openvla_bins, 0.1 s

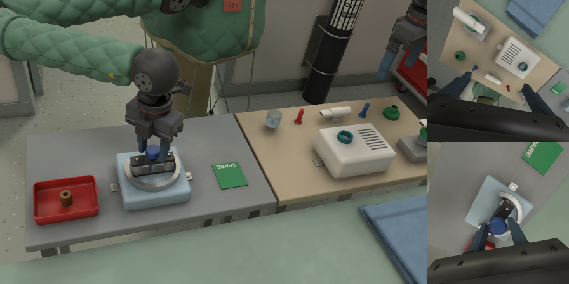R -131 20 900, -12 72 69, 88 40 -26, 43. L 445 -182 1002, -12 72 69, -79 34 -50, 110. Camera 752, 12 -72 -68

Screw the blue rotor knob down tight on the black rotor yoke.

128 128 128 133 99 100 99 128 128 128 128 128 128 255
